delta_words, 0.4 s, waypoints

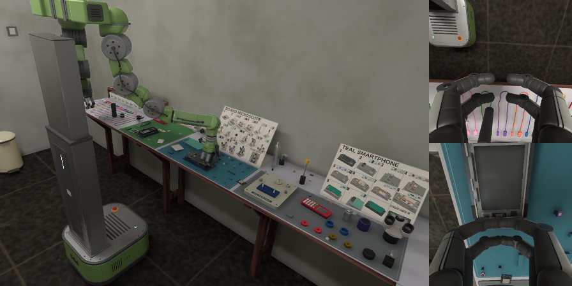R 30 780 1293, 2 100 -1, 64 0 76, 0, tips 18 -6 128, 18 5 128, -18 6 131, -18 -6 131. L -881 706 1856, 0 100 0, -78 0 63, 18, tips 19 17 131, 18 -17 131, -18 -17 131, -18 17 131. Base. Camera 807, 3 45 89, 100 -7 0

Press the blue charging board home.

R left 6 up 17 near 1 cw 1t500499501i500499500m500497496r500503496 L right 3 up 1 tipaway 0 open 1t500501500i500500500m500500500r500500500 B500500500
